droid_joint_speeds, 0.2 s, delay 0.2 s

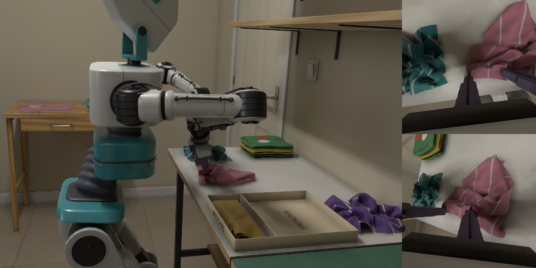R joints 93 16 -110 125 -129 54 -52, 345 92 30, 26 48 -84, -1 -87 -50, 2. L joints 98 55 -107 130 87 -79 74, 339 205 33, 0 0 -100, -1 -100 0, 2. Torso joints 303. Base. Camera -30 -1318 513, 23 94 -23, 97 -23 5

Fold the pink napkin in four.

[-0.02, 0.08, 0.00, 0.03, -0.05, -0.05, -0.01, 0.88, 0.00, 0.00, 0.00, 0.00, 0.00, 0.00, 0.00, 1.00, 0.000, 0.000, 0.000, 0.00]
